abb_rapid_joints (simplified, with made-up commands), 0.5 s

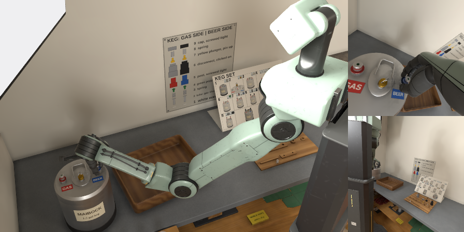R joints -35 38 82 -39 -109 65, 666 266 1027, 1 0 -100, 68 -73 0, 20, tips 19 35 149, 31 74 150, 8 75 150, -14 52 68. Torso joints 699. Base. Camera -234 819 2115, 51 -58 -64, -76 -64 -3
MoveAbsJ [-35.1,38.1,82.2,-39.3,-109.1,65.3], v10, fine, tool0;
g_MoveTo 20.0;
Set_thumb [19.0,35.4,148.7];
Set_index [31.1,74.3,149.8];
Set_middle [7.7,74.7,149.8];
Set_ring [-13.6,52.1,67.7];
Set_torso [698.7];
Set_base [0.0,0.0,0.0];

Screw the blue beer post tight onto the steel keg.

MoveAbsJ [-31.8,32.0,93.7,-28.7,-99.8,40.9], v100, fine, tool0;
g_MoveTo 28.8;
Set_thumb [19.1,31.1,148.2];
Set_index [31.2,80.1,149.9];
Set_middle [7.7,79.5,149.7];
Set_ring [-13.6,52.2,67.7];
Set_base [0.1,0.0,0.0];
